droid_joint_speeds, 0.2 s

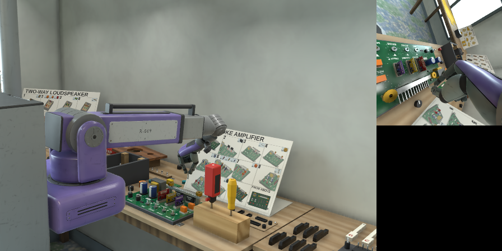R joints 3 84 84 39 -92 -130, 600 88 137, 28 14 -95, -50 87 -2, 0, tips 20 40 122, 22 57 121, 6 29 74, -8 26 70, -18 29 63. Torso joints 690. Base. Camera -558 -982 646, 72 67 -21, 69 -73 3

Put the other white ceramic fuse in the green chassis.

[-0.33, -0.02, -0.093, -0.04, -0.16, -0.23, 1.00, 0.000, 0.000, 0.000, 0.000, 0.000, 0.000, 0.000, 0.000, 0.000, 0.000, 0.000, 0.000, 0.000, 0.000, 0.000, 0.000, 0.000, 0.000, 0.00]
